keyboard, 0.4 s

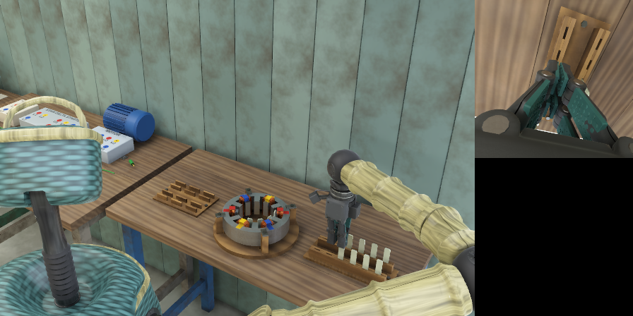R 264 908 1134, 1 100 0, 56 0 83, 1. Camera 1007, 0 50 87, 100 1 0

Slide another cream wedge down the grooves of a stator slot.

> a14 r60 w18 e8 x1
